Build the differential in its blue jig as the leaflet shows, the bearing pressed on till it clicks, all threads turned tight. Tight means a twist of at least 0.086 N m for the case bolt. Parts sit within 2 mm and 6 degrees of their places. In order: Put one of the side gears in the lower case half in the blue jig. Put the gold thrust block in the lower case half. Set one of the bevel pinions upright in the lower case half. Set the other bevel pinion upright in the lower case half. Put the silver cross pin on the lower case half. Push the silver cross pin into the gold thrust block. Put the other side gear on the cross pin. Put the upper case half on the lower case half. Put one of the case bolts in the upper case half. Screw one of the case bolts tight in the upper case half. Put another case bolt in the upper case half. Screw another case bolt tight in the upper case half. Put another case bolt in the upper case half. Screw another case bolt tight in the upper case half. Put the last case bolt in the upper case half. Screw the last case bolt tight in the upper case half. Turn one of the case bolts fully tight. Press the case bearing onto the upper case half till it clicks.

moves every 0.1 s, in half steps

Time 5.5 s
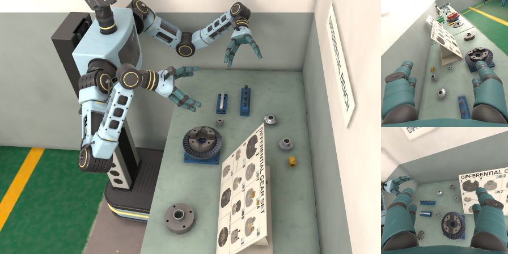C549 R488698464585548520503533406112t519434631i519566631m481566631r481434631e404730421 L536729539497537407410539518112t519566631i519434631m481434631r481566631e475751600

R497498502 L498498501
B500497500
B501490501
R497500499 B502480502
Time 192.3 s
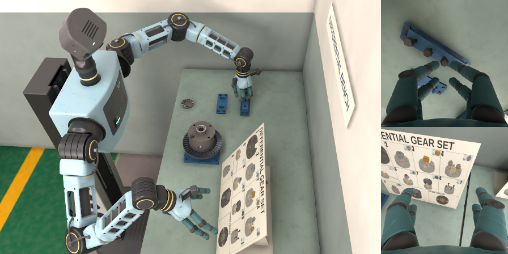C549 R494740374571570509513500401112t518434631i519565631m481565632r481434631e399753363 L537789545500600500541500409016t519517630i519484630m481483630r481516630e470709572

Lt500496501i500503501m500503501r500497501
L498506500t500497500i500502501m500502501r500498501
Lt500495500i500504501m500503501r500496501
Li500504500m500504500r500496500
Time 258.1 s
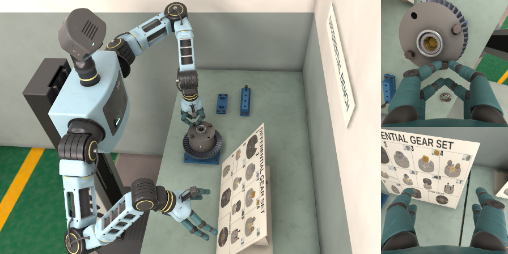C549 R493740373571570509513500401112t518434631i519565631m481565632r481434631e399753363 L483771496501600500400501496008t519513630i519489631m481494628r481507628e470696569

L523500505502656500500e505498491
L522500499502658500500
L520500495502656500500
L515500490500642500500
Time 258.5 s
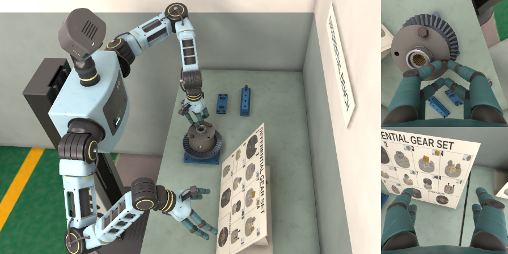C549 R494740374571570509513500401112t518434631i519565631m481565632r481434631e399753363 L486771495501600500431501572008t519512630i519488631m481494628r481506628e471696568

L511500488500622500500t499494498i500511495m500505498r500495498
L505498493500584500500t500499499i500504498m500502499r500498499
L502494498t500502500i500499500m500499500r500501500
Lt500504500i500498500m500497500r500503500
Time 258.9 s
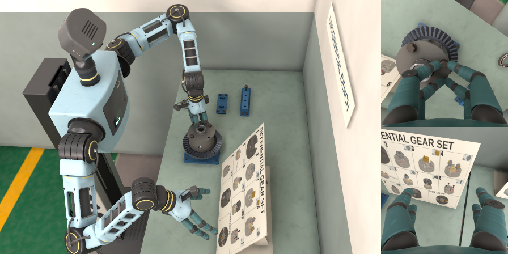C549 R494740374571570509513500401112t518434631i519565631m481565632r481434631e399753363 L487771494500600500469500595011t519513630i519485631m481493628r481508628e472697567

Li500498500m500497500r500503500
Lt500502500
hold
hold
L497494506500468500500
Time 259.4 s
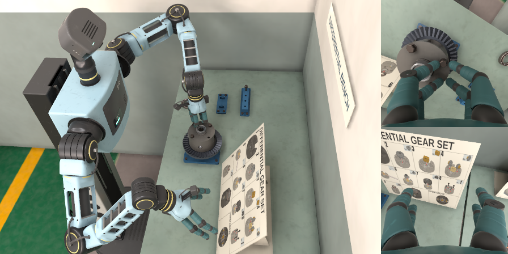C549 R494740374571570509513500401112t518434631i519565631m481565632r481434631e399753363 L487770494501600500470500595015t519515630i519484632m481491628r481510628e472696567

L493492511500434500500e495490505
L488492516500396500500i500499500m500497501r500502501e491488509
L484494516500370500500t500501501m500495502r500505502
L480498515500354500500t500502501m500494502r500506502
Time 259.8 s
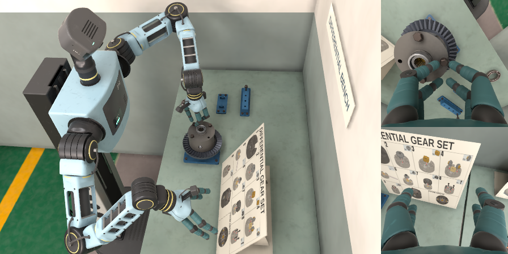C549 R494740374571570509513500401112t518434631i519565631m481565632r481434631e399753363 L486769495501600500431500572016t519515630i519483631m481489629r481511629e471695568

L478498513500346500500m500494502r500505502
L475500507500344500500r500504501e495498507
L474500503498342500500e495496507
L473500497498342500500e499492496
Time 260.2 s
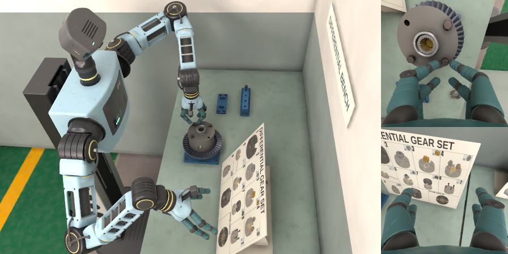C549 R494740374571570509513500401112t518434631i519565631m481565632r481434631e399753363 L483769497500600500400500497018t519517631i519483632m481484631r481517631e470695570

L475500493498342500500
L476500487500344500500
L480498485500344500500m500499500
L485498480500342500500
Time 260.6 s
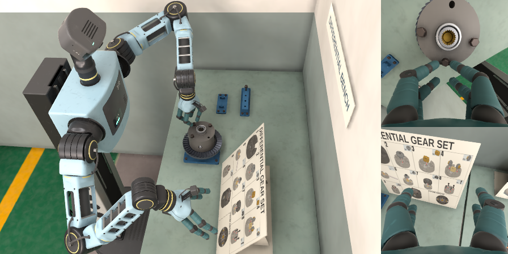C549 R494740374571570509513500401112t518434631i519565631m481565632r481434631e399753363 L479769495500600500437500422018t519517631i519483632m481483631r481517631e471694568

L489500477500342498500e515496478
L495500476500342498500e515490476
L501500478498342498500e513488474
L505498479498344500500
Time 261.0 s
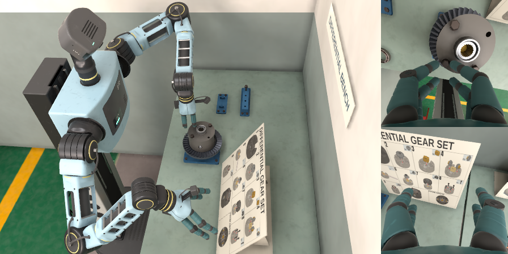C549 R494740374571570509513500401112t518434631i519565631m481565632r481434631e399753363 L478769491501600500518500402018t519517631i519483632m481482631r481517631e473693565

L510500481498346500500t500496500i500506499m500504500r500496500
L512504484500358500500
L513508488500378500500t500496500m500504500
L509510493500418500500i500504500m500504500r500496500
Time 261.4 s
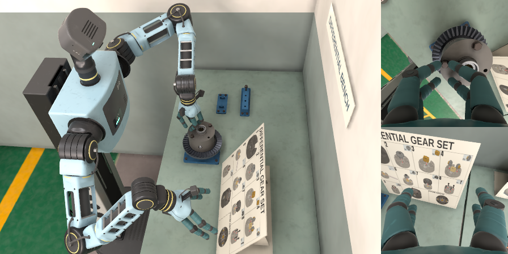C549 R494740374571570509513500401112t518434631i519565631m481565632r481434631e399753363 L480770488500600500582500443010t519514631i519487631m481486631r481514631e475693561

L504510497500460498500t500501500i500499500m500504500r500496500
L496508503500514498500t500497499i500506498m500504499r500496499
L491504505500560500500t500493497i500512495m500508496r500492496e499498504
L485502512500602500500i500511496e494496513
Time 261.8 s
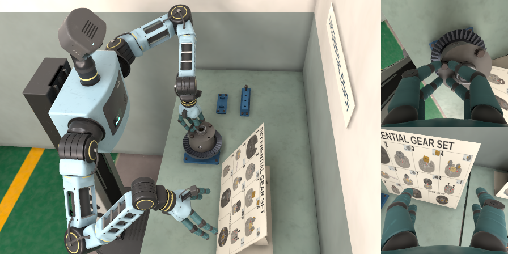C549 R494740374571570509513500401112t518434631i519565631m481565632r481434631e399753363 L480771488501600501586500448009t519513631i519487631m481490630r481510630e475694561

L484500516500630500500t499497499i500506498m500502499r500499499
L485500520500646500500t499496499i500508497r500499500
L487500524500652500500t499495498i500509496m500502499
L491500525500656502500t500494498i500510496m500504499r500496499e487504522
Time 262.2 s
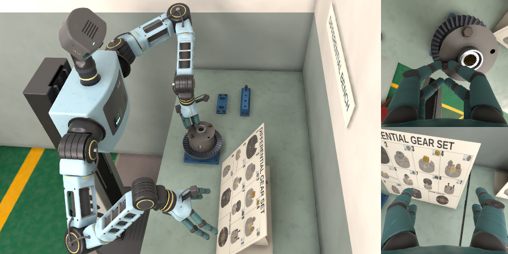C549 R494740374571570509513500401112t518434631i519565631m481565632r481434631e399753363 L479771491501600500529500404009t519513631i519488631m481492629r481507629e473694564

L496500527502658502500t500492497i500511495m500505498r500495498e487502522
L499500526502658500500t500491497i500512495m500506497r500494497e487500520
L505500526502658500500i500513495m500506497r500494497e488502518
L509500523502656500500e490504517
